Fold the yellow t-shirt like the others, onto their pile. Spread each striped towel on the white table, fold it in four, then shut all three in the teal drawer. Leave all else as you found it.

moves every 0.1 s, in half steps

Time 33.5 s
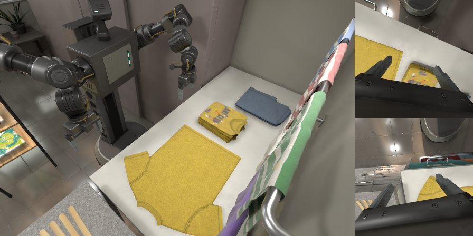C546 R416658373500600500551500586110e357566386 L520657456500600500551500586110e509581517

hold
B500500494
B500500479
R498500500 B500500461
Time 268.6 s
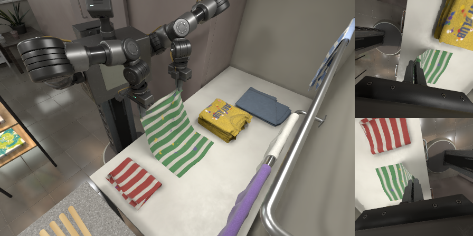C546 R469644400500600500424500564003e420559363 L509644447500600500577500436004e547555495

R498458502e476460525 L498460502
R498478500e488480512 L498478502
R500492500
hold
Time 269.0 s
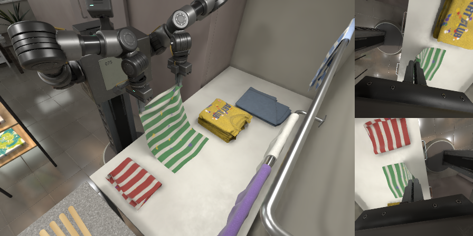C546 R468638400500600500424500564003e417554366 L509638448500600500577500436004e545552498

hold
hold
hold
L500500500
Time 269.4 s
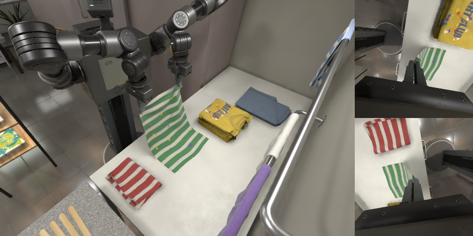C546 R469638400500600500424500564003e417554366 L509638448500600500577500436004e545552497

hold
hold
hold
hold
R498512500 L500508500
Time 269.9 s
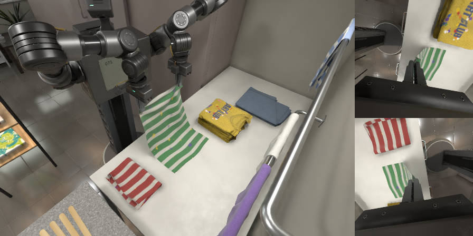C546 R469638400500600500424500564003e417554366 L509638447500600500577500436004e545553497

R498526498 L500520498
R498546498 L501536496
R498558498 L503546492
R496564497 L505552493
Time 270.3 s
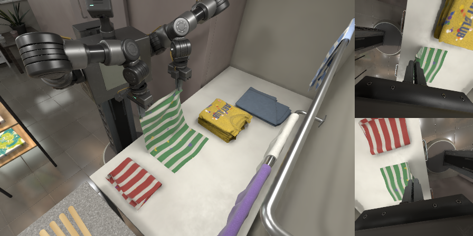C546 R468648400500600500424500564003e420558364 L509645447500600500577500436004e547556494

R499562496 L505554491
R499562494 L508554489e511530467
R503562492 L510554487e511530467
R510558485 L517554482e513534470
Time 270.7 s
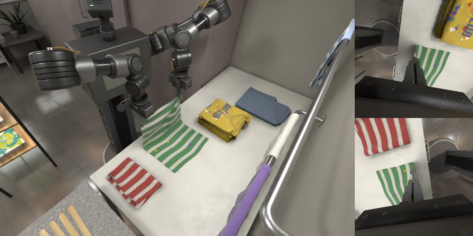C546 R469660399500600500423500564003e425567360 L511656444500600500577500436004e550562487

R519550481 L523552479
R526544474e519530495 L530546474
R531540470e519526497 L535542469
R535536469 L537540467
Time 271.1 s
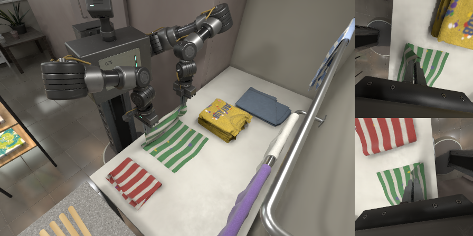C546 R474668393500600500423500564003e429573359 L517665439500600500577500436004e553569482

R535534467 L540540465
R535536469 L540540465
R535538469 L539542467
R533538471 L537542469
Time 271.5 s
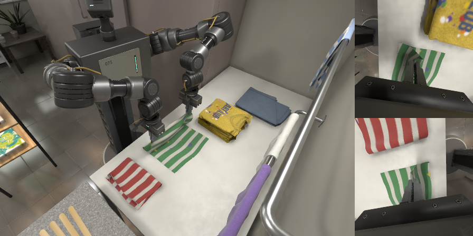C546 R481676387500600500423500564003e433579358 L524674432500600500577501436004e555577479

R533538471 L535544471
R530540472 L535544471
R530542472 L535546471
R530542472 L535546469e499528478
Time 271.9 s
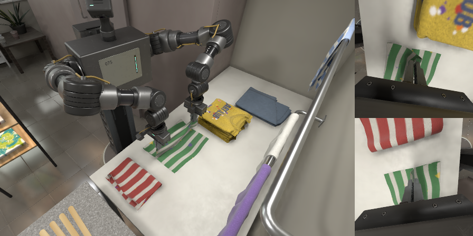C546 R487684382500600500423500564003e437586358 L531682427500600500577500436004e557584475

R531542470 L533546471e499528478
R530542472 L533544471
R530542474 L532546473
R530544474 L534546473
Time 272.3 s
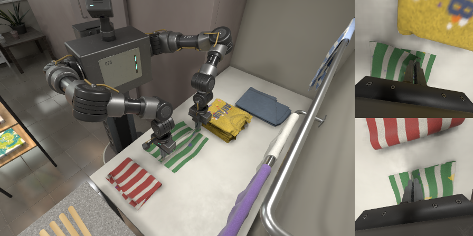C546 R493692377500600500423500564003e441593359 L538691421500600500577500436004e557590471

R528542474 L532546473
R523536479 L526538478
R517526484 L519528483
R507514491 L511514492
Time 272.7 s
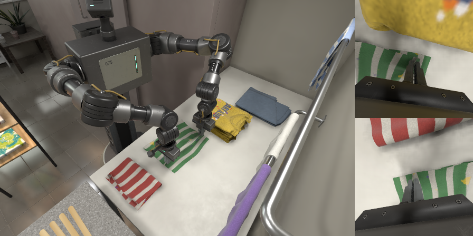C546 R498699373500600500423500564003e444599361 L542698417500600500577500436004e557597468

hold
hold
hold
hold
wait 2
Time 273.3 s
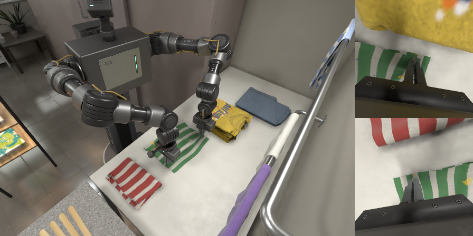C546 R498699373500600500423500564003e445599361 L543699417500600500577500436004e557597468

R502502498 L502504500
R505506495 L504508503
R507508493 L506508503
R507508493 L506506501
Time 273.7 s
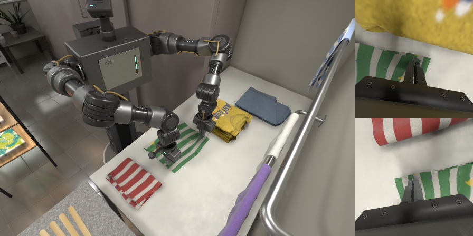C546 R499700372500600500424500564003e445600361 L543700417500600500577500436004e557598468

hold
hold
L500500502
hold
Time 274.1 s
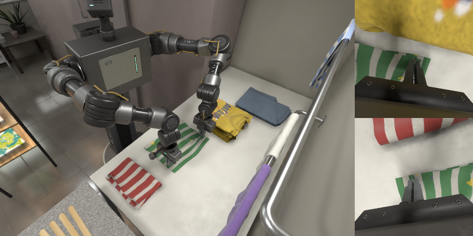C546 R499700372500600500423500564003e446601361 L543700417500600500577500436004e557598468

hold
R503500496500500500511 L504500499500500500510
R505500493500500500525e509496509 L507500495500500500524
R509500491 L509498491
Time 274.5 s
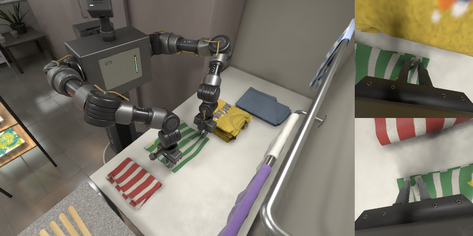C546 R500700371500600500423500564028e446601362 L544700416500600500577500436028e557599468

R511498492500500500508 L512498490500500500508
R511498494 L509498491
R509500493 L507500491
R514500488 L514500488
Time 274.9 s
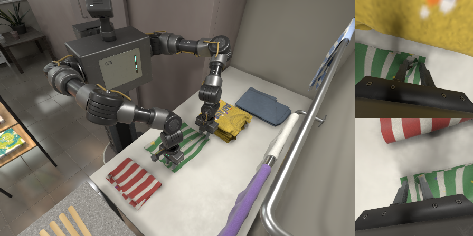C546 R502700369500600500424500564030e447601363 L546700415500600500577500436030e557599467

R521500481 L523500481
R528500476 L530500476
R532500473 L530498472
R532496473 L530494472
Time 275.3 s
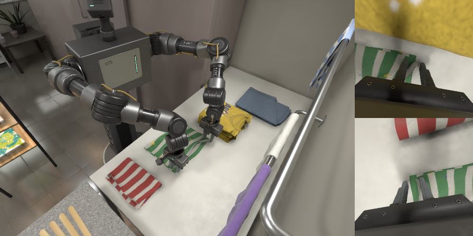C546 R508700365500600500424500564030e451602366 L552700410500600500577500436030e556600464

R528490476 L528488474
R518476485e512504512 L519478479e492498489
R507460493500498500503 L505462482500502498504e491488491
R487438508500488500500 L480440483500512498500e487468492
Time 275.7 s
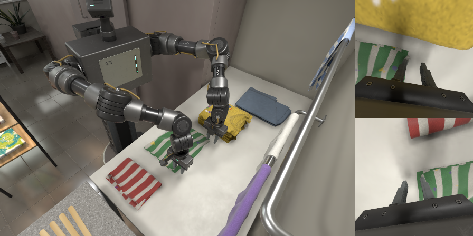C546 R511695362500600500423500564033e453603369 L555695406500600500576500435034e554599462

R469428518500480500500 L462428484500520500500e481452491
R471446518500482500500 L465444489500518500500
L482476497
R498498502
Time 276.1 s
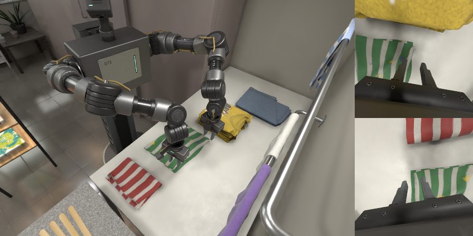C546 R506686365500600500417500556033e448594366 L549686404500600500569500428034e551592461

L504504499
hold
hold
hold
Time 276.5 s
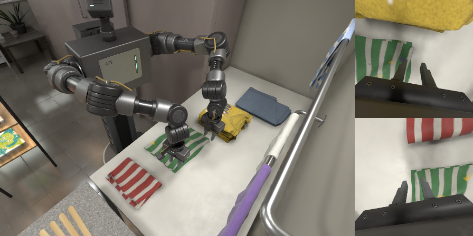C546 R506686365500600500417500556033e448594366 L550686404500600500569500428034e551592461

hold
hold
R502502498
hold
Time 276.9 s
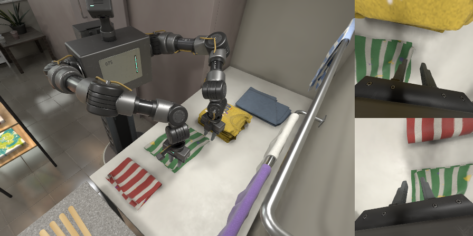C546 R507687364500600500417500556033e448594366 L550686404500600500569500428034e551592461

hold
hold
hold
R489498506498494500500 L496498497500506500500
R477494517498484498503 L489494492500514500500
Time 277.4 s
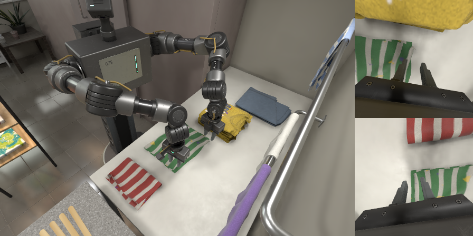C546 R506686365500600499416500554033e448594366 L550686404500600500568500426034e551592461

R462490527496474497500 L482492487500524500500
R451490533496468497500 L476490482500532500503
R448492537496464497500 L473492480500536500500
R450492537496462497500 L471492477500536500504
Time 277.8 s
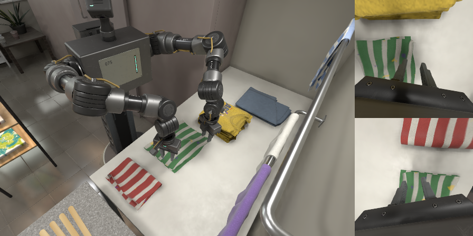C546 R497685371503600497406503534036e441589361 L545685400500600500551500414034e548591458

R452494535496462497500 L469496477500536500500
R455494534496462497503 L469496477500536500505
R456498534496462497500e481476495 L467496477500536500500
R461498533496462497500e484476498 L465496475500536500500
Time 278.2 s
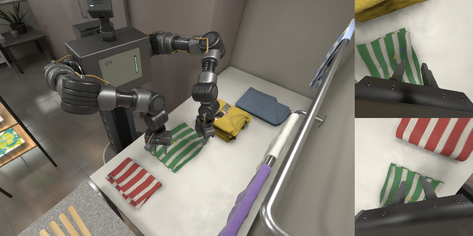C546 R488684378506600495401506509039e436585358 L539684395500600501528500404039e544589453

R463498529494462499500e488482498 L465498475500536500500
R467500529496462499500e490488499 L466500473500536500500
R470502528496462499500 L462502472500536500500
R470504528496464499503 L460504472500536500503
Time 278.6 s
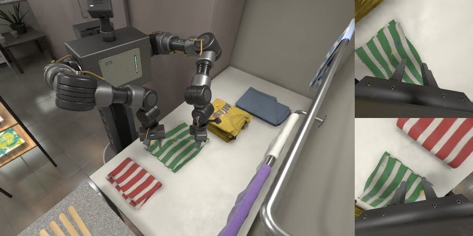C546 R481684383508599494402507483039e434582358 L532684390500600501504501400039e538588447

R471506530494462499500 L458504471502538498500
R473508530494462499500 L456504469502538498500
R475510529496462499500 L454506469502538498500
R478510527496462499500 L454510467500538500500
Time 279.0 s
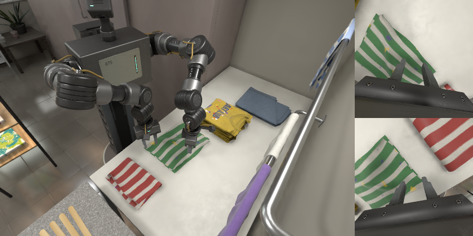C546 R476686389511599493409506458042e434581359 L523685384501600502478502402042e530589441

R480512525496464499500 L453512465500538500500
R484514524496462499500 L453512465500538500500
R487518522496462499500 L453514465502538498500e453528465
R489520519496462499500 L453518463502536498500e453538465
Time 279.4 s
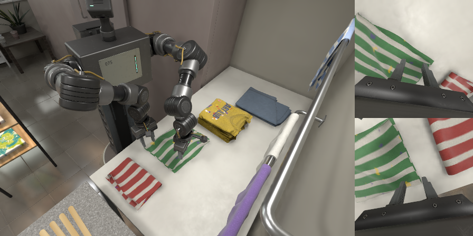C546 R473689393513599493423505437042e436582359 L514688377502600503454503411042e521592434

R491528517496468499500 L452528458502534500500e449552462
R496534514496474499500 L454538459502532500500e445558463
R499536510498482500500 L461542466502524500500e446558468
R499530506500486500500 L470538473500518500500e455546477
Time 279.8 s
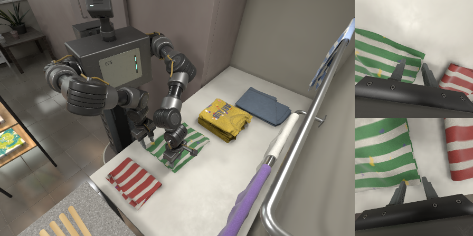C546 R472695396514599493434504425042e439587359 L506695369502600504438504422042e510602427

R499518504 L484522483
hold
hold
hold
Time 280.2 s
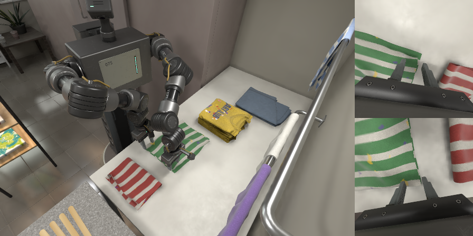C546 R472697396515599493436504423042e439589359 L505697368502600503436504423042e507605425

L500500500
R500502500500500500503 L498502502500500498503
R500506500e507498505 L495506505
R500512502e509502505 L495512509
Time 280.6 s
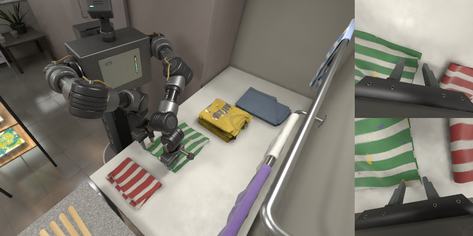C546 R472697396515599493436504423045e439589359 L504697369503600503436505423045e507605425

R499516504e510512503 L494516511
R499522504 L494522511
R500524502 L497524506
R500522502 L498524502
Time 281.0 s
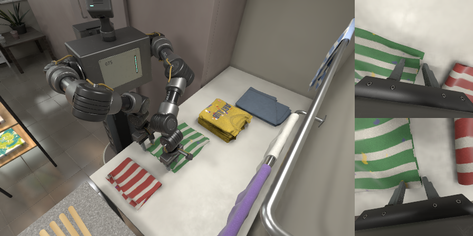C546 R472702397515599493436504423045e441593359 L503702370503600503436505423045e508607425

R500518502 L500520500
R500512500 L500512502e500516500
R500506500 Le504512501
hold
